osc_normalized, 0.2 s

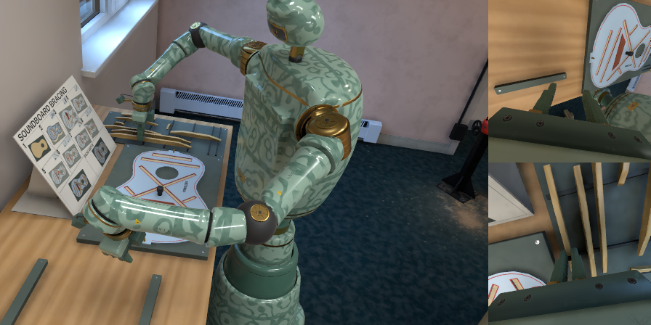R 379 -444 29, 0 0 -100, -39 -92 0, 8. L 519 264 169, -29 -36 -89, -54 -70 46, 50. Base. Camera 647 1027 940, -37 -75 -55, -93 34 15

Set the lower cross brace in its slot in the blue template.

[-0.001, 0.001, 0.133, 0.000, 0.000, 0.000, 1.00, 0.000, 0.000, 0.000, 0.000, 0.000, 0.000, 0.09, 0.000, 0.000, 0.000]
